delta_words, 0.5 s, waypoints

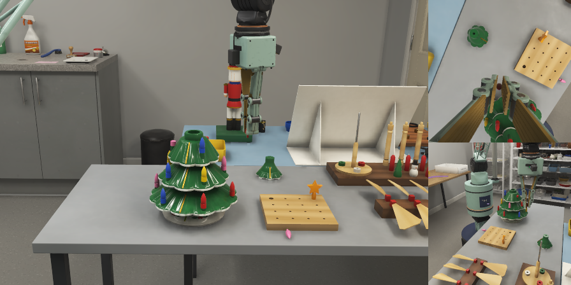R 103 312 1145, 2 100 1, 33 1 -95, 11. Base. Camera 513, 0 30 95, 100 -1 0

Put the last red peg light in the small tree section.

R left 90 up 54 near 65 tipnear 1 ccw 23 tipleft 1 close 11 B500500500
